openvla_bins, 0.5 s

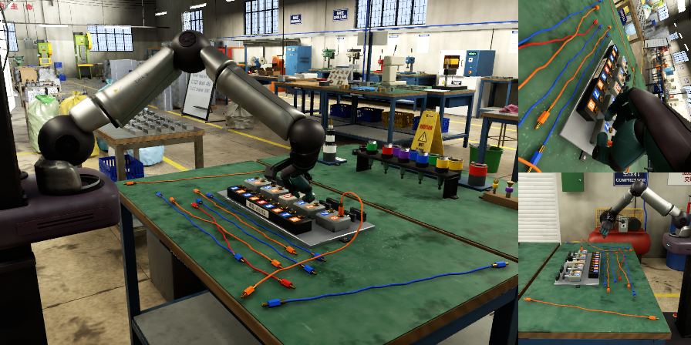R 114 70 1098, 38 81 45, -49 -23 84, 10, tips 17 29 106, 18 64 107, 6 43 74, -10 41 66, -21 39 59. Base. Camera 510, 0 -96 -27

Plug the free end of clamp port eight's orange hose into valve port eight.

93 162 81 91 85 170 25 128 128 128 128 128 128 128 128 128 128 128 128 128 128 128 128 128 128
